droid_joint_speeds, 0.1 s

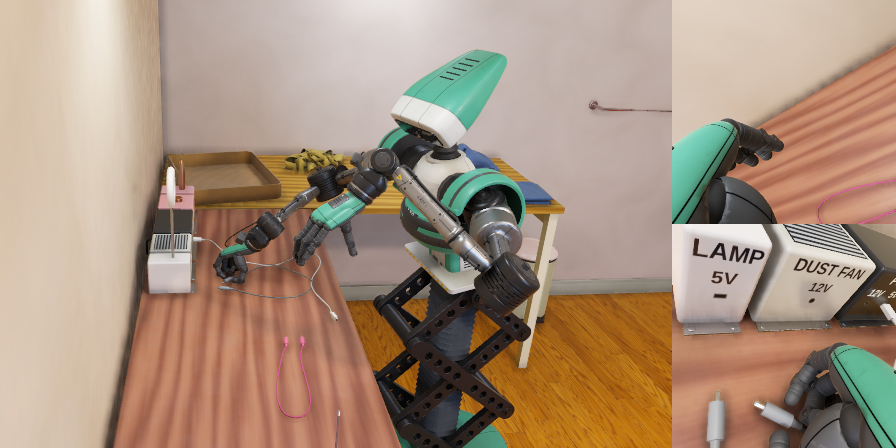R joints 57 46 -65 101 23 -86 105, 564 -233 -5, 13 11 -98, 63 -78 0, 12, tips 17 28 106, 18 66 108, 6 43 74, -10 40 66, -22 39 60. L joints 74 69 -31 121 74 -98 40, 468 285 320, 0 0 -100, -100 0 0, 96, tips 15 12 123, 21 -106 124, 4 -106 125, -12 -107 122, -28 -104 102. Torso joints 215. Base. Camera 890 1430 893, -33 -86 -38, -94 33 7

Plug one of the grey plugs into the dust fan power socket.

[0.00, 0.00, 0.00, 0.00, 0.00, 0.00, 0.00, 0.95, 0.000, 0.010, 0.000, 0.000, -0.010, 0.000, 0.000, 0.000, 0.000, 0.000, 0.000, 0.000, 0.000, 0.000, 0.000, 0.00, 0.00, 0.00, 0.00, 0.00, 0.00, 0.00, 0.00, 0.000, 0.000, 0.000, 0.000, 0.000, 0.000, 0.000, 0.000, 0.000, 0.000, 0.000, 0.000, 0.000, 0.000, 0.000, 0.000, 0.000, 0.000, 0.00]
